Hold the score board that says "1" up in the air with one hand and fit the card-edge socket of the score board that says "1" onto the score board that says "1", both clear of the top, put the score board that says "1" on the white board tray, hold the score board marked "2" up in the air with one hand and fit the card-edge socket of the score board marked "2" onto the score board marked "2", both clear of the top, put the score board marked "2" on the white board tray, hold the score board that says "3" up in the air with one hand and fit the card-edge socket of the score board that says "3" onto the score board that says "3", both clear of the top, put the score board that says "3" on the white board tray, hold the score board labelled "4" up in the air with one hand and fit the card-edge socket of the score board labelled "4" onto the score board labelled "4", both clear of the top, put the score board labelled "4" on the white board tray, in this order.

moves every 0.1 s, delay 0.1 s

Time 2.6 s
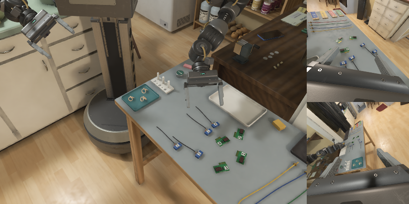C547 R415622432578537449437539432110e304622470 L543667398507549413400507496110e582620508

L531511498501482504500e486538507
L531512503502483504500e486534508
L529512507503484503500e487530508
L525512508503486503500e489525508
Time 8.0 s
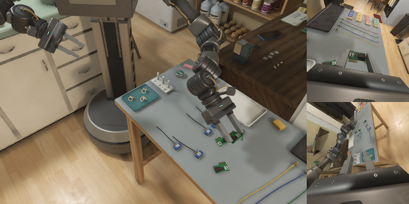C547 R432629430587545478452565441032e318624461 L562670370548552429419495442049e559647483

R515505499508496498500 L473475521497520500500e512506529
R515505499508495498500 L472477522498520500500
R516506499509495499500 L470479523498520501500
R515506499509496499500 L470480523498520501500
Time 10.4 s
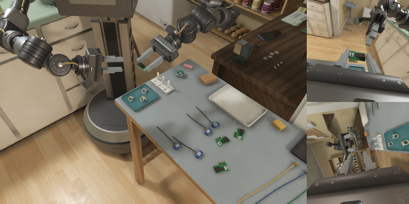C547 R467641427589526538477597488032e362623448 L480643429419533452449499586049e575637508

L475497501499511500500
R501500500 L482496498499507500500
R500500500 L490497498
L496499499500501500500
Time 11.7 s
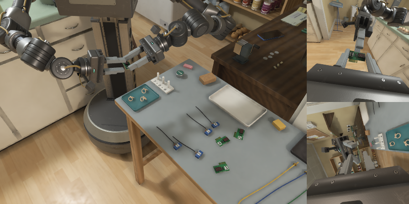C547 R468641427588525540477597490032e364622448 L469640428414532461459501591049e569641496

hold
L498499499
hold
hold
R500500500500500500468
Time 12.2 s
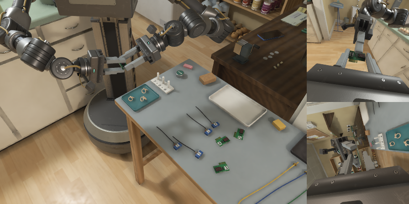C547 R468641427588525540477597490032e364622448 L467639427414532460458501591049e568643493

hold
hold
hold
hold
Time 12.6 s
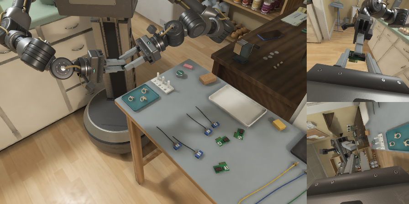C547 R468641427588525540477597490007e364622448 L467639427414532460458501591049e567643493

hold
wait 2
L500500500500500500521
hold
hold
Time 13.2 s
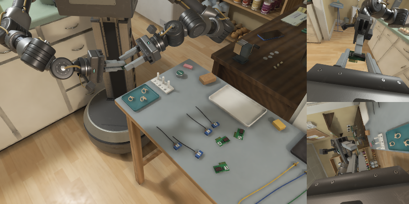C547 R468641427588525540477597490006e364622448 L467639427414532460458501591055e568643493

hold
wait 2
L505501503
L514503507
L524508508500497500500
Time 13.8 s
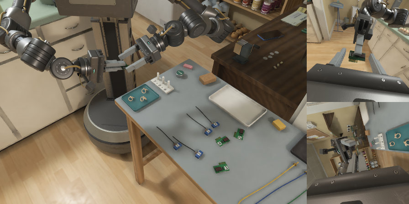C547 R468641427588525540477597490006e364622448 L467640427414532460458501591070e568642494

L533513506501491500500
L539518500503485499500e514494542
L541521493504481499500
L541523487503480500500
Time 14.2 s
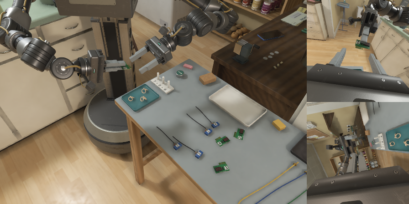C547 R468641427588525540477597490006e364622448 L480644429419533452449499586070e575639508

L540524483503479499500
L538523481504479499500
L537521480504479499500
L535519479504479499500
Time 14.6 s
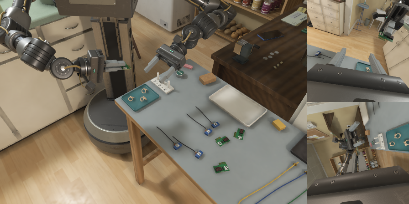C547 R468641427588525540477597490006e364622448 L497655422438537431425496566070e575642521

L534518479503479499500
L532517479503478499500
L532516479504478499500
L531515479504479499500
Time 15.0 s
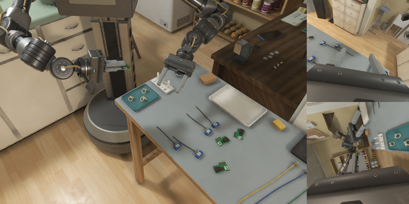C547 R468641427588525540477597490006e364622448 L509661414457541419411494545070e572646522

L530514480503479499500
L529513481503479499500
L528512481504479499500
L528511481504479500500
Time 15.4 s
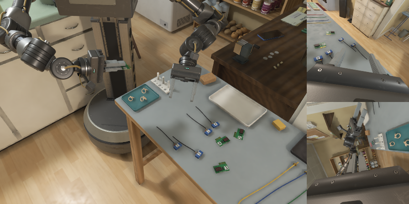C547 R468641427588525540477597490006e364622448 L523667405485546412401494513070e566654518

L527511481503479500500
L526512482503480499500
L526511483503480499500
L525511483504479499500
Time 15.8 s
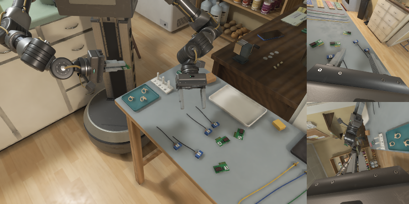C547 R468641427588525540477597490006e364622448 L533671398507550413401494488070e561659513

L524511484504479499500
L521513485504479499500
L520516487503479499500
L517517490503481499500
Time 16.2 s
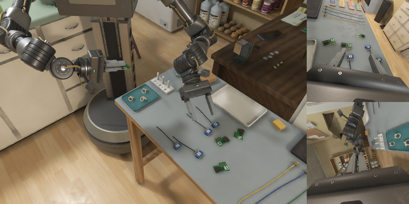C547 R468641427588525540477597490006e364622448 L543677391534554423410497457070e555661501

L514517494503483499500
L508516497502486499500
L504513500502490499500
L502509501501494499500
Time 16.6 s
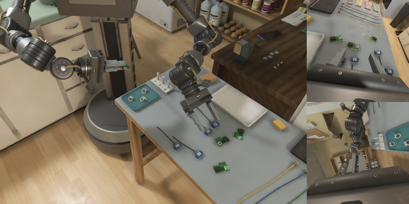C547 R468641427588525540477597490006e364622448 L548684389549556434420499440070e558655493

hold
hold
hold
hold
